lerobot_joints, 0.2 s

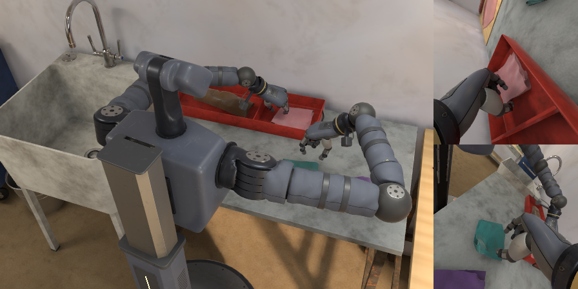R joints 67 79 -66 112 126 -75 -68, 394 -279 117, -1 10 -99, -10 99 10, 26, tips 15 18 125, 15 75 126, 7 43 74, -10 40 66, -21 39 59. L joints 80 16 -91 75 76 -40 -30, 641 -59 39, 42 3 -91, -11 99 -1, 19, tips 15 -23 124, 15 -71 125, 6 -43 74, -10 -40 66, -21 -39 59. Torso joints 607. Base. Camera -631 -555 1141, 62 38 -68, 48 -88 -6
{"right_j1.pos": 67.2, "right_j2.pos": 79.3, "right_j3.pos": -65.8, "right_j4.pos": 111.8, "right_j5.pos": 126.1, "right_j6.pos": -74.9, "right_j7.pos": -68.2, "right_grip.pos": 27, "right_thumb_x.pos": 15.1, "right_thumb_y.pos": 18.3, "right_thumb_z.pos": 124.5, "right_index_x.pos": 15.3, "right_index_y.pos": 74.8, "right_index_z.pos": 125.5, "right_middle_x.pos": 6.5, "right_middle_y.pos": 43.3, "right_middle_z.pos": 73.8, "right_ring_x.pos": -9.6, "right_ring_y.pos": 39.8, "right_ring_z.pos": 66.2, "right_little_x.pos": -21.3, "right_little_y.pos": 38.9, "right_little_z.pos": 59.1, "left_j1.pos": 80.4, "left_j2.pos": 15.9, "left_j3.pos": -90.8, "left_j4.pos": 75.3, "left_j5.pos": 76.4, "left_j6.pos": -40.3, "left_j7.pos": -29.6, "left_grip.pos": 20, "left_thumb_x.pos": 14.7, "left_thumb_y.pos": -22.9, "left_thumb_z.pos": 124.4, "left_index_x.pos": 15.5, "left_index_y.pos": -70.7, "left_index_z.pos": 125.1, "left_middle_x.pos": 6.2, "left_middle_y.pos": -43.4, "left_middle_z.pos": 74.1, "left_ring_x.pos": -9.8, "left_ring_y.pos": -40.3, "left_ring_z.pos": 66.0, "left_little_x.pos": -21.4, "left_little_y.pos": -39.3, "left_little_z.pos": 59.4, "t1.pos": 607.4, "forward.pos": 0.0, "left.pos": 0.0, "turn_left.pos": 0.0}

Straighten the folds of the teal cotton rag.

{"right_j1.pos": 67.2, "right_j2.pos": 79.3, "right_j3.pos": -65.8, "right_j4.pos": 111.8, "right_j5.pos": 126.1, "right_j6.pos": -74.9, "right_j7.pos": -68.3, "right_grip.pos": 27, "right_thumb_x.pos": 15.0, "right_thumb_y.pos": 18.6, "right_thumb_z.pos": 124.5, "right_index_x.pos": 15.3, "right_index_y.pos": 74.8, "right_index_z.pos": 125.5, "right_middle_x.pos": 6.5, "right_middle_y.pos": 43.4, "right_middle_z.pos": 73.5, "right_ring_x.pos": -9.6, "right_ring_y.pos": 39.8, "right_ring_z.pos": 66.3, "right_little_x.pos": -21.1, "right_little_y.pos": 38.9, "right_little_z.pos": 59.2, "left_j1.pos": 81.7, "left_j2.pos": 16.3, "left_j3.pos": -90.3, "left_j4.pos": 76.0, "left_j5.pos": 77.3, "left_j6.pos": -42.2, "left_j7.pos": -29.6, "left_grip.pos": 20, "left_thumb_x.pos": 14.8, "left_thumb_y.pos": -22.9, "left_thumb_z.pos": 124.4, "left_index_x.pos": 15.4, "left_index_y.pos": -70.8, "left_index_z.pos": 125.1, "left_middle_x.pos": 5.8, "left_middle_y.pos": -44.0, "left_middle_z.pos": 73.9, "left_ring_x.pos": -9.9, "left_ring_y.pos": -40.3, "left_ring_z.pos": 65.7, "left_little_x.pos": -20.8, "left_little_y.pos": -39.5, "left_little_z.pos": 59.4, "t1.pos": 607.3, "forward.pos": -0.1, "left.pos": 0.0, "turn_left.pos": 0.0}
